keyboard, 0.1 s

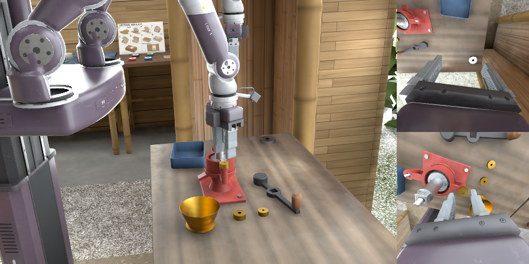R 50 400 938, -1 100 0, 57 1 -82, 37. L 104 234 1272, 0 100 0, 8 0 100, 94. Base. Camera 552, -2 35 94, 100 5 0

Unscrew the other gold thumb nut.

R> a1 f4
